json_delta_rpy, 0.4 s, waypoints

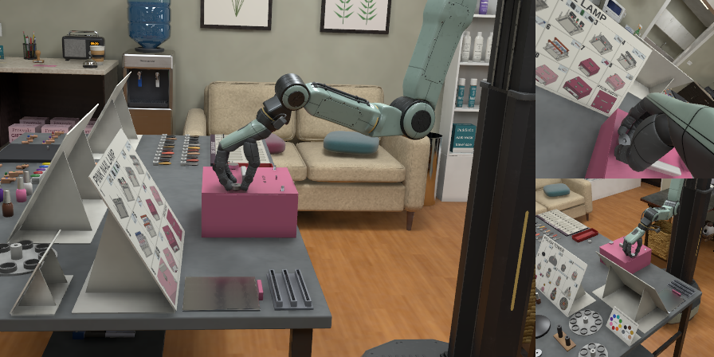R 623 109 136, 0 0 -100, 97 -26 0, 19, tips 19 37 148, 28 75 149, 4 76 149, -16 72 145. Base. Camera 698 1607 577, -10 -96 -27, -100 9 4

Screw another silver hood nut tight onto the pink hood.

{"arm": {"position": {"x": 1.0, "y": -2.0, "z": -2.1}, "rotation": {"roll": 0.0, "pitch": 0.0, "yaw": -0.5}, "grip": 0.15, "thumb": {"thumb_x": -0.4, "thumb_y": -0.3, "thumb_z": 0.1}, "index": {"index_x": 0.4, "index_y": 1.1, "index_z": 0.0}, "middle": {"middle_x": -0.5, "middle_y": -0.1, "middle_z": -0.1}, "ring": {"ring_x": 0.0, "ring_y": -0.1, "ring_z": 0.0}}}
